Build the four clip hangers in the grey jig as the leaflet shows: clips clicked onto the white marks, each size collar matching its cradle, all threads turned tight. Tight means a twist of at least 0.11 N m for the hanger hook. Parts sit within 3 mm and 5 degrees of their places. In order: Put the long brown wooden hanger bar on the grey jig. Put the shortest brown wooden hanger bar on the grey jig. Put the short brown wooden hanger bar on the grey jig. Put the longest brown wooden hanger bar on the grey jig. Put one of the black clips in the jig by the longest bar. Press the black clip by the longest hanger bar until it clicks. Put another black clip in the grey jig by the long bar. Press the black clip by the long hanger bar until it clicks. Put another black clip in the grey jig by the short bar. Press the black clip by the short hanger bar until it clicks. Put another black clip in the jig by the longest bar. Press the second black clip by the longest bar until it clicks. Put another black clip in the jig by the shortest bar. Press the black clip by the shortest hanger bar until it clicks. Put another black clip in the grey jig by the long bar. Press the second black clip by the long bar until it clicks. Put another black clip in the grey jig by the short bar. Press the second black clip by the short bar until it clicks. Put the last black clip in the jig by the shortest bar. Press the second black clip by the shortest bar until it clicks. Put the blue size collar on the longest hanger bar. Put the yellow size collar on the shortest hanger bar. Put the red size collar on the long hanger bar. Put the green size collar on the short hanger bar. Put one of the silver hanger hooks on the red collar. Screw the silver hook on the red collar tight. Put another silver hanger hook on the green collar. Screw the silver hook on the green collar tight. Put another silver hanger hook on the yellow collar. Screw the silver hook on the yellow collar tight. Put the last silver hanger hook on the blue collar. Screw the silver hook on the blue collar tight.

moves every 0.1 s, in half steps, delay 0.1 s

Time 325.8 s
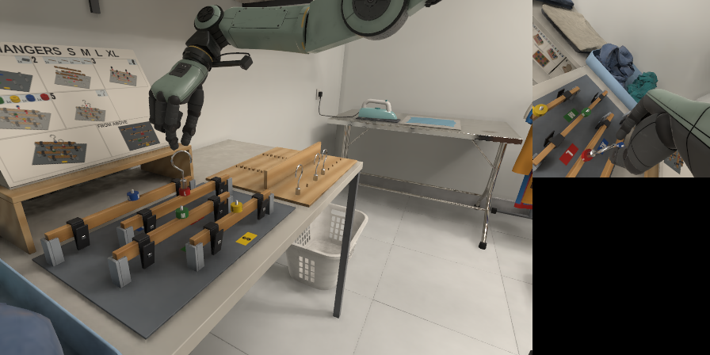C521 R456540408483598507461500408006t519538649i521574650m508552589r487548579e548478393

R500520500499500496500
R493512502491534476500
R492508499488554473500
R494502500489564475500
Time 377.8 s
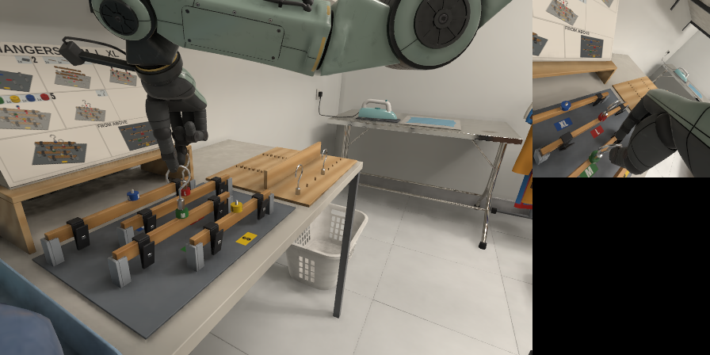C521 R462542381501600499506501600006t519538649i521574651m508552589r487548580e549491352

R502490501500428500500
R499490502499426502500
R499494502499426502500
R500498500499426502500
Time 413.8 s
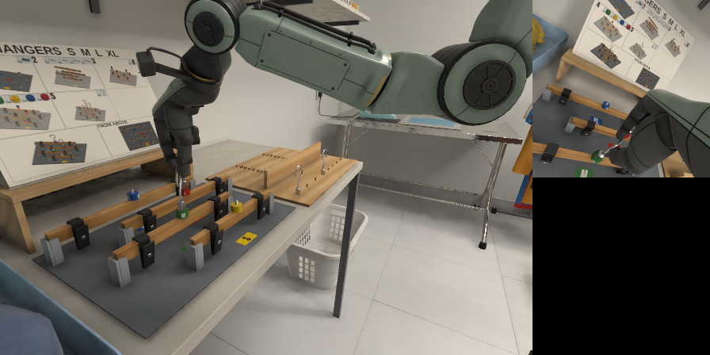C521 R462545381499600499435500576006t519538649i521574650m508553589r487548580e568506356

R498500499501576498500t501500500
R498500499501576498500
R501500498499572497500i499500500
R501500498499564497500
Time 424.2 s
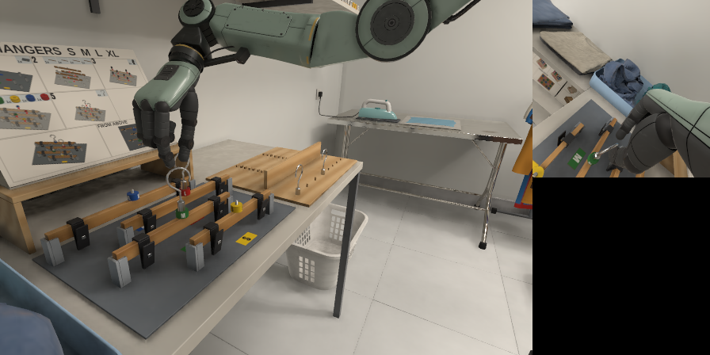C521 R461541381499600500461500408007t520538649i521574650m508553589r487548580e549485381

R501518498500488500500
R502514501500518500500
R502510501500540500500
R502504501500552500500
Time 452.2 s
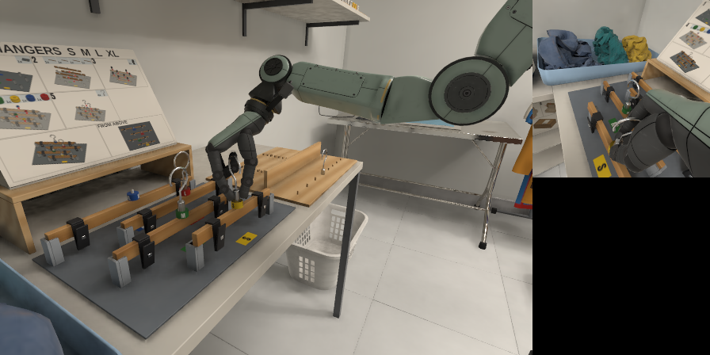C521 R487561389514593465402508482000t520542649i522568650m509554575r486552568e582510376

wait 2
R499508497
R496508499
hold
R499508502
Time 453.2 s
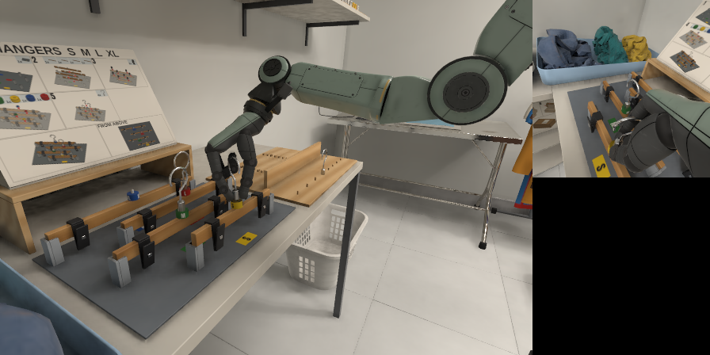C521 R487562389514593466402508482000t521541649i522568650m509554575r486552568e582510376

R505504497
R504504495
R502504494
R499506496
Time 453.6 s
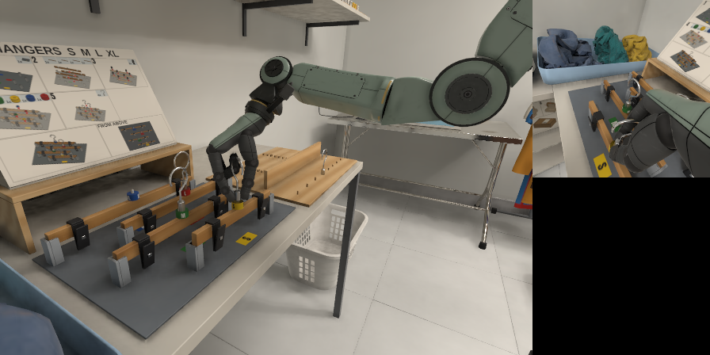C521 R488562389514593466402508482001t520541649i522568650m509554575r486552568e583510375

R497506495
R495504496
R496504499
R497504501
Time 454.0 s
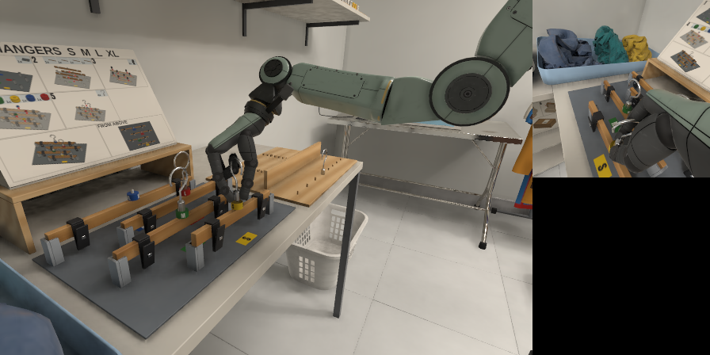C521 R487562389514593466402508482001t520541649i522568650m509554575r486552568e582510375

R500504500
R502504501
hold
R503504499
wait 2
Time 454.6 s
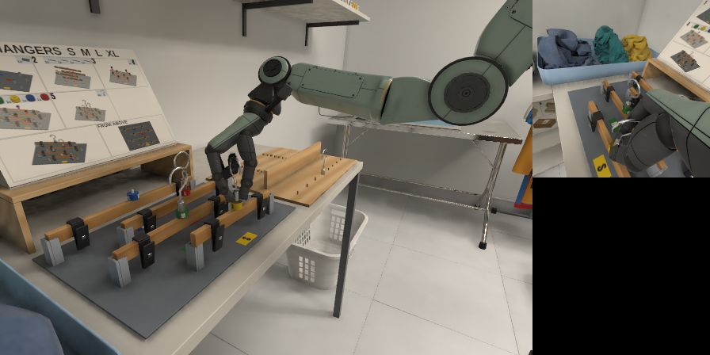C521 R487562389514593466402508482001t520541649i522568650m509554575r486552568e582510375

R498504499
R494504500
R495504503
R501504504
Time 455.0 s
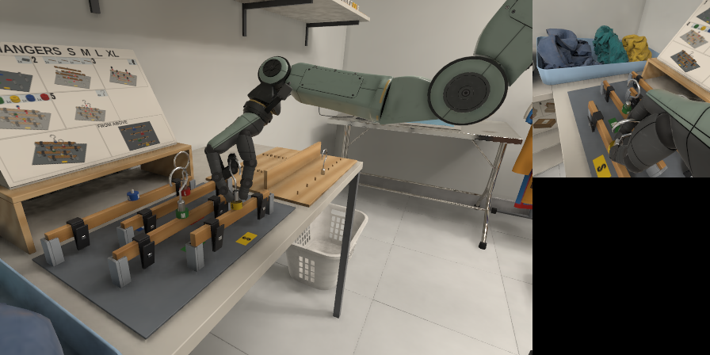C521 R487562389514593466402509482001t520541649i522567650m509554575r486552568e582510376

R505504504
R507504504
R510504501
R509504497
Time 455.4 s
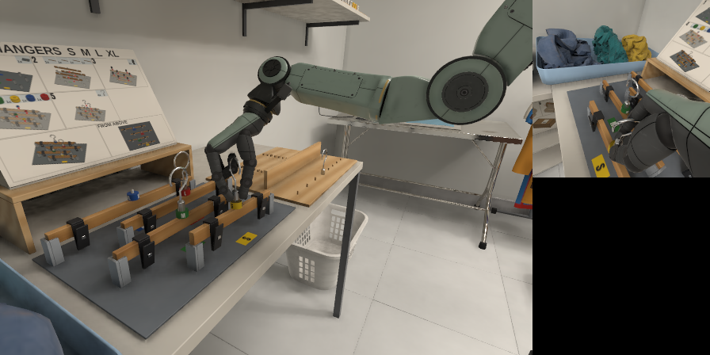C521 R487562389514593466402508482001t521541649i522568650m509554575r486552568e582510376

R508504494
R504504493
R501504492
R497504491
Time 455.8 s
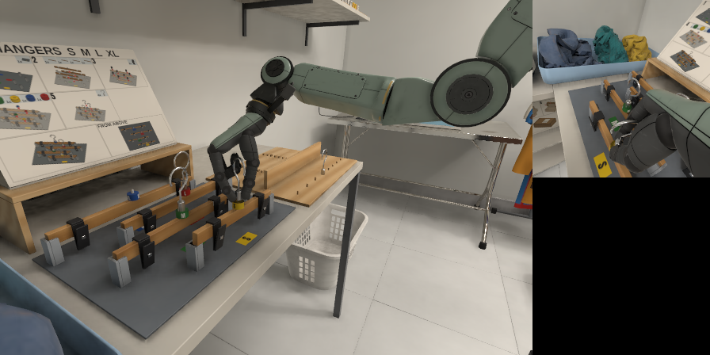C521 R488562389514593466402508482001t520541649i522568650m509554575r486552568e583511375

R494504494
R492506498
R494504500
R495504503
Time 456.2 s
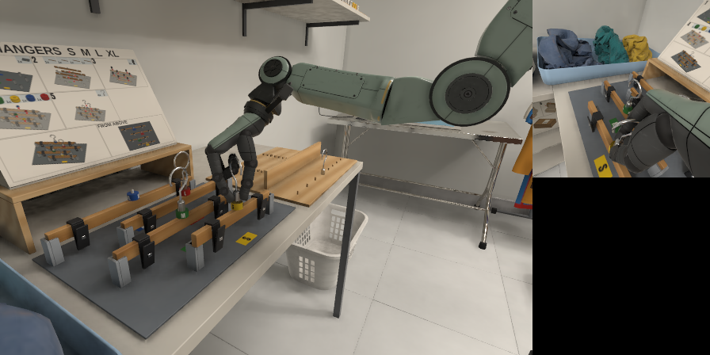C521 R487562388514593466402509482001t520541649i522567650m509554575r486552568e582510375

R501504503
R506504502
hold
R504504501
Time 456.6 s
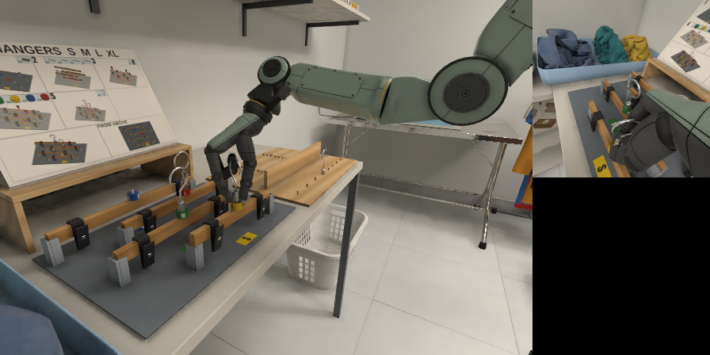C521 R487562389514593466402508482001t520541649i522567650m509554575r486552568e582510375

hold
hold
R502494501
R502484501
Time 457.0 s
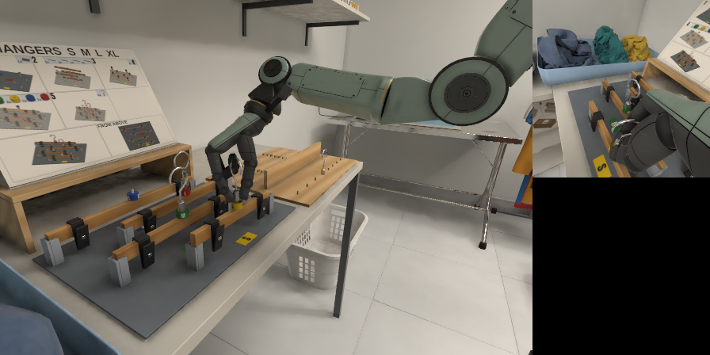C521 R487562389514593466402508482001t520541649i522567650m509554575r486552568e582510375

R502484501
hold
Rt503514496
hold
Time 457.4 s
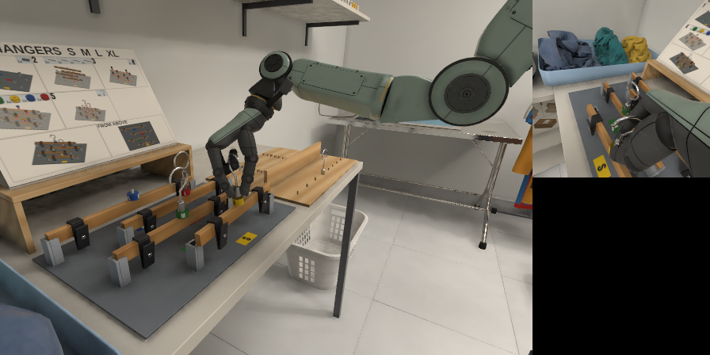C521 R488560389514593466402509482001t520541649i522568650m509554575r486552568e582510375

hold
hold
hold
R500500500502500501500
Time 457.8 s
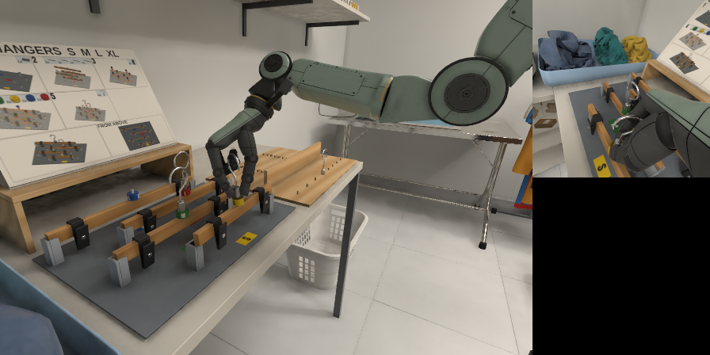C521 R488560389515593466402509482000t521542649i522568650m509554575r486552568e582510375

R500500500501502503500
hold
R500500500501500503500
R500502500501500503500
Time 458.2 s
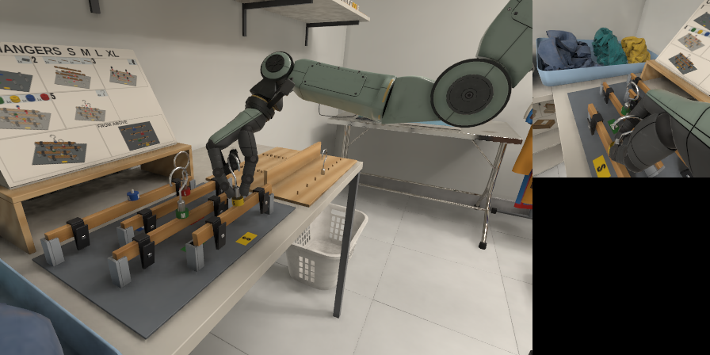C521 R487560389513593466402508483000t521542649i522568650m509554575r486552568e583511375

R500502500501502503500
R502502501501502503500
hold
R500500500501502503500
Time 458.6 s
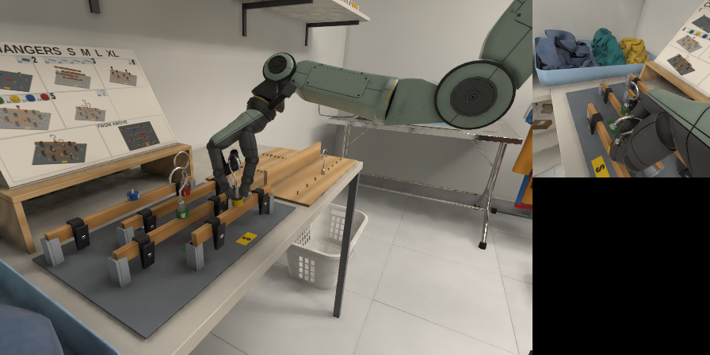C521 R487560389511594467402506484000t521542649i522568650m509554575r486552568e584511374

R500502500
R500502500501500503500
R500502500501500503500
R502502501501502503500
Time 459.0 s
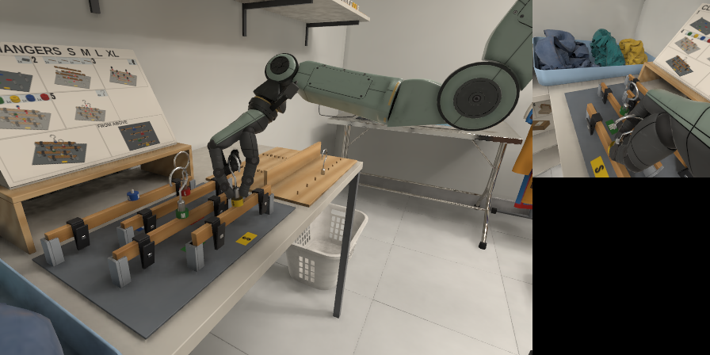C521 R487560389509594468401504484000t521542649i522568650m509554575r486552568e585512374

R502504501501502503500
hold
R500504500501502503500
hold
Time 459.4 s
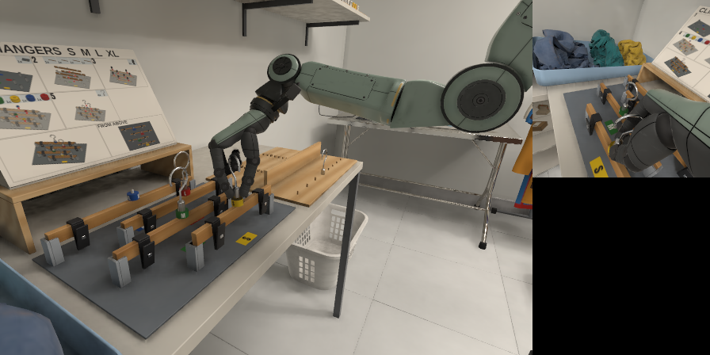C521 R487560389507595468401503485000t521542649i522568650m509554575r486552568e586512373

R503504499501500503500
R501506498501500503500t501513496
R500506500501502503500
hold
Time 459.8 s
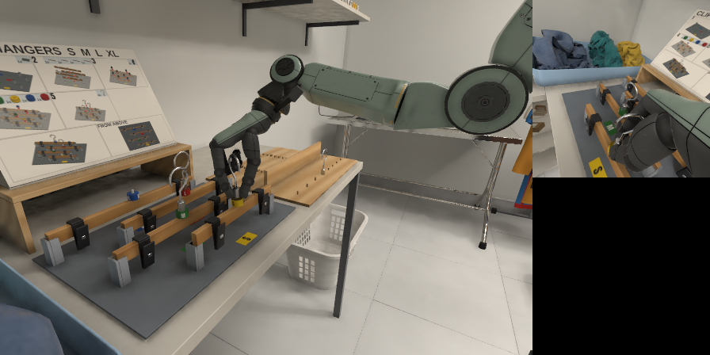C521 R487560389505595469401501486000t521542649i522568650m509554575r486552568e588513372

R500508500502502501500
R500510500
R502512501501500503500
R503516499
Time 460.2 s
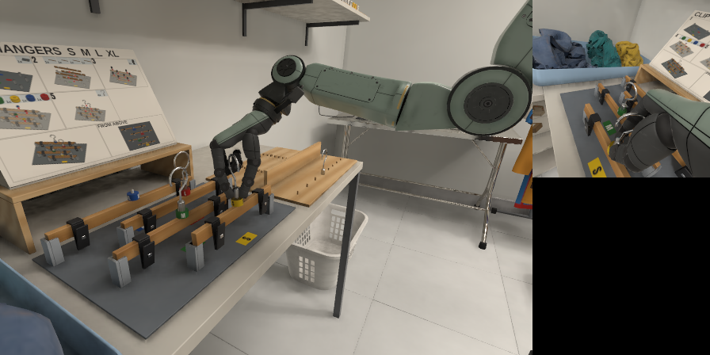C521 R487561389504595470401500487000t521542649i522568650m509554575r486552568e588513372

R501518498
R498508499
hold
hold
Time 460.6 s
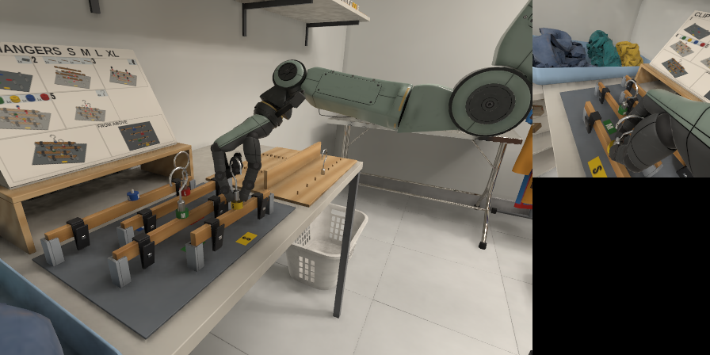C521 R487562389503595470401499487000t521542649i522568650m509554575r486552568e589513372

R498506499
R496506499
R496506501
R497506501
R501506503
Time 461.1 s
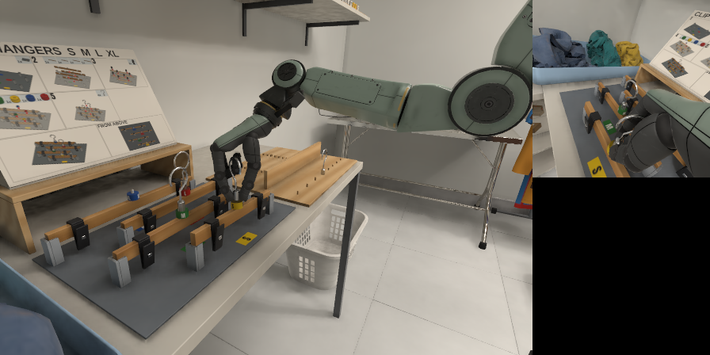C521 R487562389503595469401499487000t521541649i522568650m509554575r486552568e589513372

R504506501t500513496
R504506499
R506506500
R505506497
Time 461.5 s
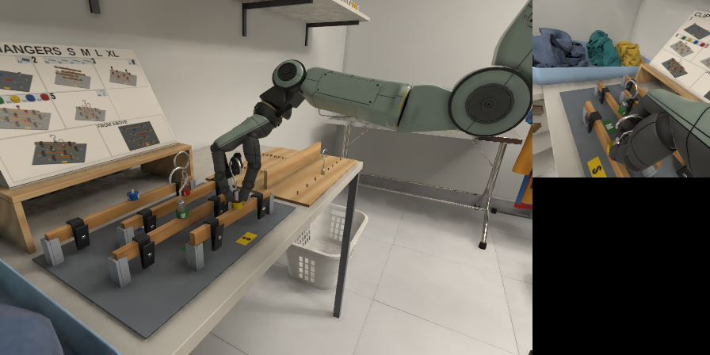C521 R487562389503595470401499487000t521542649i522568650m509554575r486552568e589513372

R503506497
R499506496
hold
R497506497
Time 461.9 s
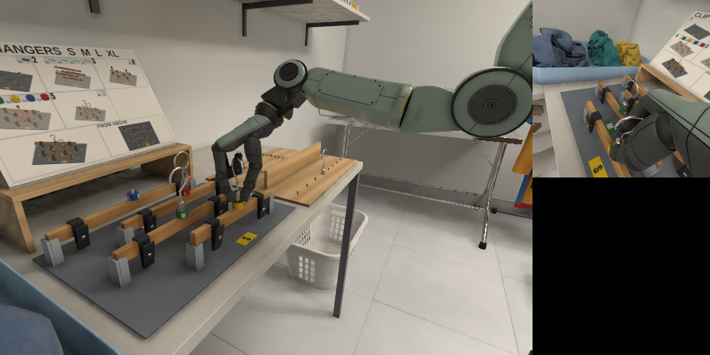C521 R488562389503595470401499487000t520542648i522568650m509554575r486552568e590514371

R495506496
R494506498
R496506501
R499506502
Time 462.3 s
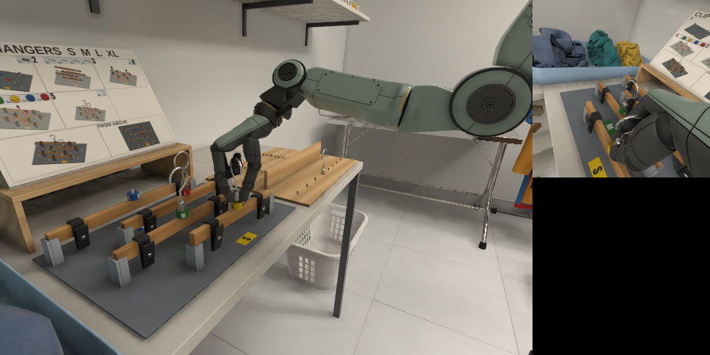C521 R487562389503595470401499487000t521542649i522568650m509554575r486552568e589513372

R502506501
hold
hold
R502508501
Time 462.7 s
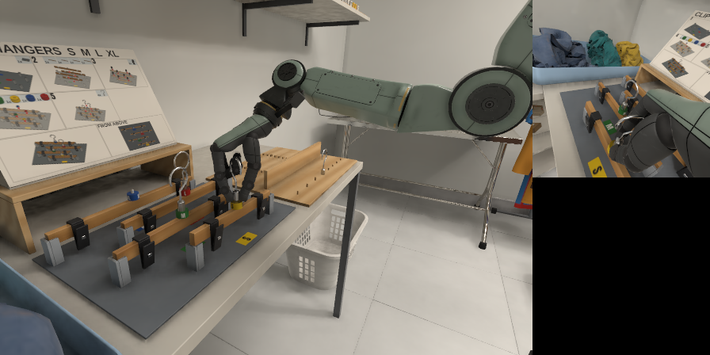C521 R487562389503595470401499487000t521542649i522568650m509554575r486552568e589513372

R502512501
hold
R500512500
hold
hold
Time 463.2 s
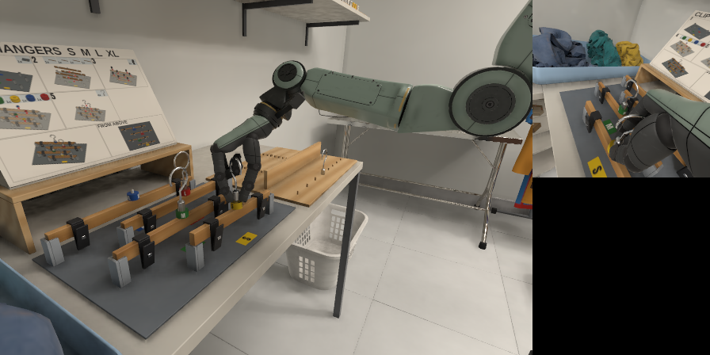C521 R487563389503595470401499487000t521542648i522568650m509554575r486552568e589513372

R503508499
R503504499
R503500499
R502498501t500512496i502487495
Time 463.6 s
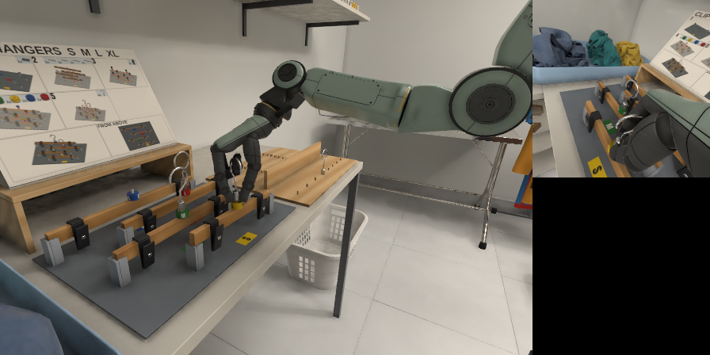C521 R487563389503595470401499487000t521542648i522568650m509554575r486552568e589514372

R500498500
hold
hold
R502504501t500510498i501491497
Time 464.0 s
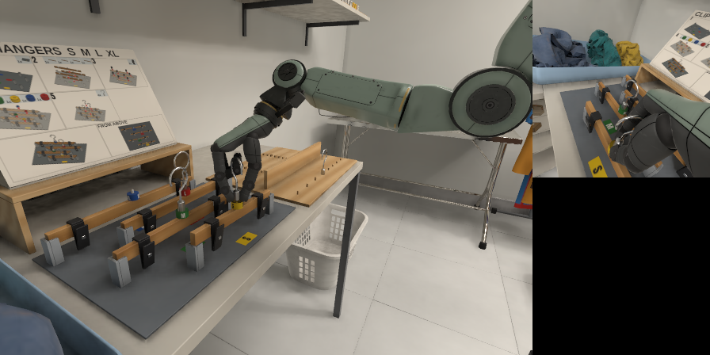C521 R487562389503595470401499487000t520541648i522568650m509554575r486552568e589514372

R502506501t500503499i500497499
R502506501t500499500i500501500
hold
Rt500499500i500501500
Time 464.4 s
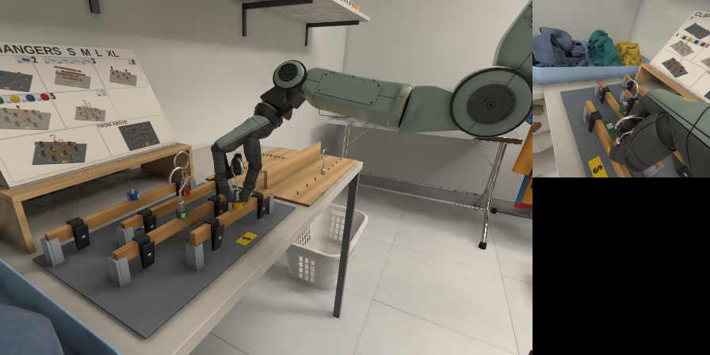C521 R488563389503595470401499487002t520541649i522569650m509554575r486552568e589514372

Rt500499500
Rt500497500i500503500
Rt500493500i499509500m500498503r500499503
Rt499491500i498512500m500499505r500499506
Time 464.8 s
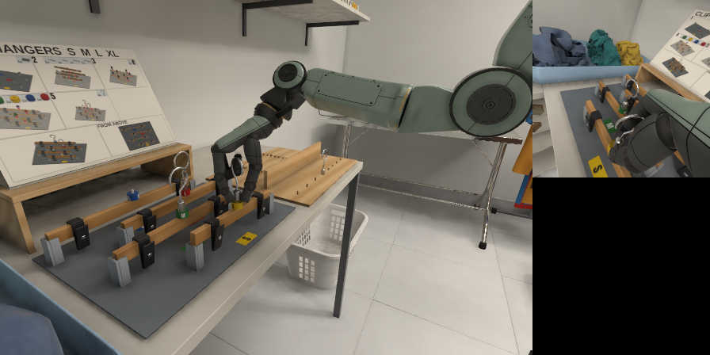C521 R488563389503595470401499487004t520539649i522570650m509554575r486552568e589514372

Rt499495500i498511500m499499510r500499506
Rt499499500i499503500r500499507
R499496502t500504500i500498500m499500508r500498507
R499478504t500506500i500496500
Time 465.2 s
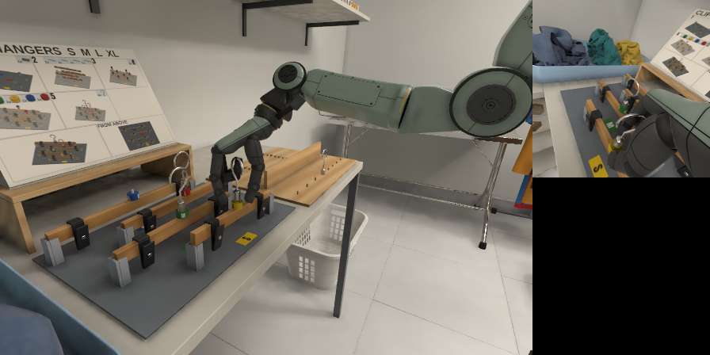C521 R488563389503595470401499487017t519532649i520583650m508552585r487550575e589514371

R498456508i500495500
R498432514t500503500i500495500
R500418515503502499500i501495500
R500424500517508499500t500503499i500497499r500500499
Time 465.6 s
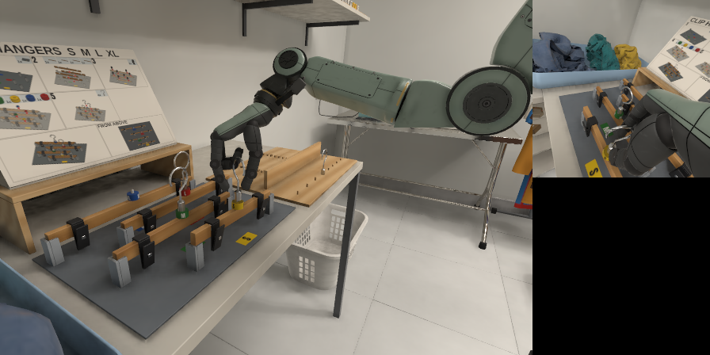C521 R487554391503595470401499487009t519537649i520577650m508552589r487548580e588513373

R501438484534514498500t500501500i500499500r500500499
R503454476540516500500t500502500i500498500
R503470476535514501500t501506499i501494499m500500498r500500498
R502484486523508501500t500499500i500500501m500500501r500500501
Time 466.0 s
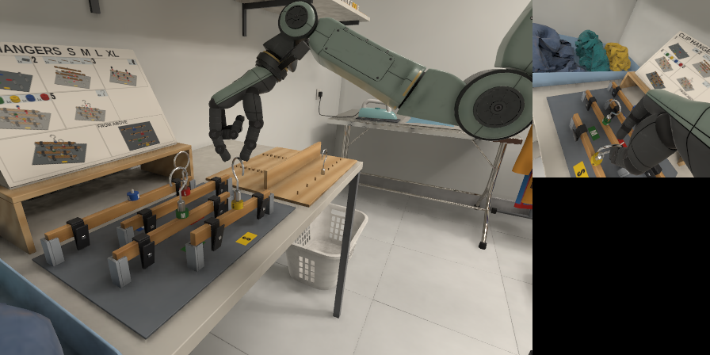C521 R488540390501600490400501497006t519539648i521575650m508552589r487548579e590515368

R499496496i500502500
hold
hold
R501514498500494500500
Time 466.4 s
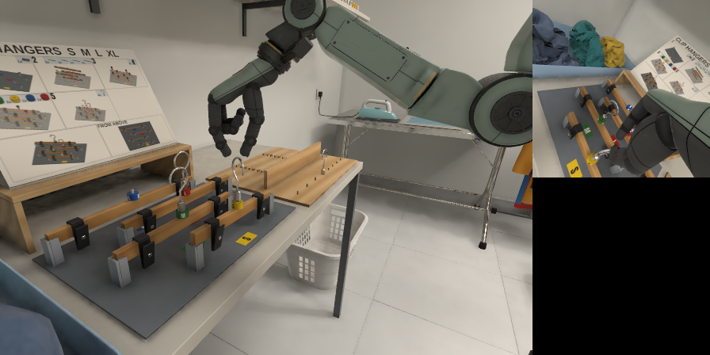C521 R488539389500600500400500501005t519539648i521574650m508552590r487548580e591515364

R501528498499490502500
R500528500499506502500
R502520501500528500500
R503510499500546500500
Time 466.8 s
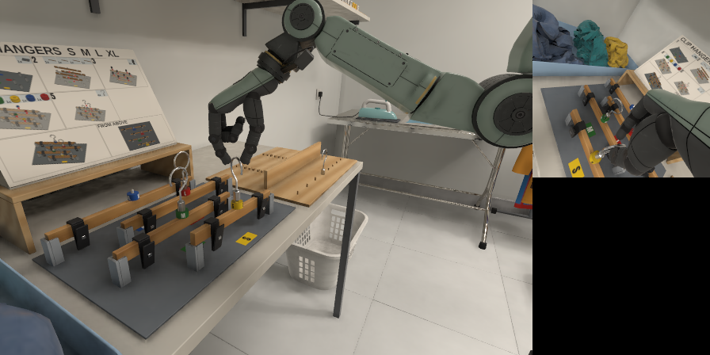C521 R488542389500600500400500498006t519538648i521574650m508552590r487548580e593516364

R501504498500560500500
R501502498500566500500
R498500499502566501500
R498500499502568501500
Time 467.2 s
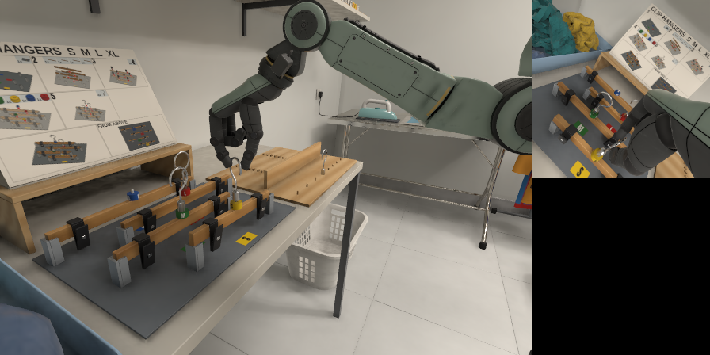C521 R488545388500600499409500541006t519538648i521574650m508552590r487548580e595517360

R500500500500570500500t501503500i500499500m500500499r500500499
R500500500501572498500t501507499i500495499m500500496r500500497
R500500500501576498500t501508498i501494498r500500496
R498500499502580501500t500505499i500496499m500500496r500500496
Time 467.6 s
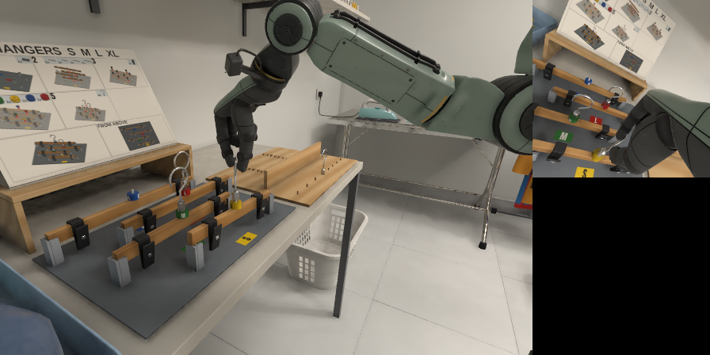C521 R488545389499600499436500577005t519539649i522573650m508552589r487548579e590516357

R500500500502582501500t500500499i500499500m500500496r500500497
R503498499500580506500t500498500i499502501r500500497
R505498497500570525500t500497501m500500497r500501498
R509500497506560542500i499503501m500500499r500501500
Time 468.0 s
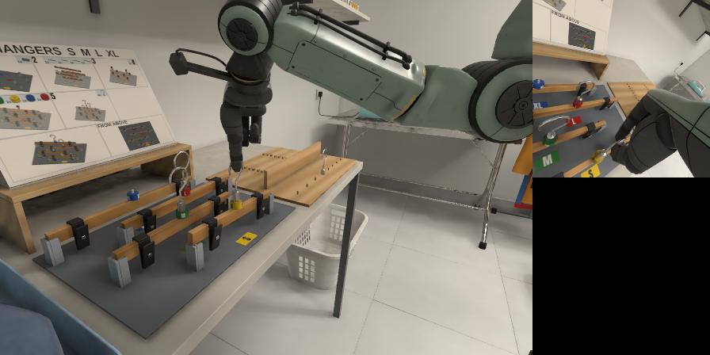C521 R488545389496600500499500600000t519543647i522569649m508553583r487548574e578511354

R512502495509558538500t501498501m500500501r500500502
R506502494510562528500m500500503
R499502496507546517500t501499500i500502500m500500503r500500502
R497500497503518505500m500500503r500500502
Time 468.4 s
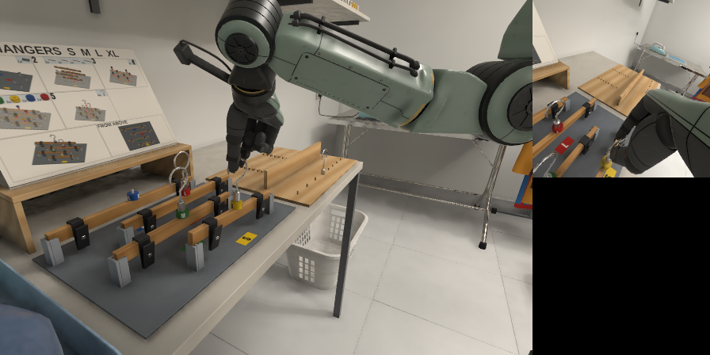C521 R489545388472595514545500589004t519540648i521572650m508553584r487549575e579511352

R500500500r500500502
hold
Ri500499500m500500501r500500501
Rt501501500
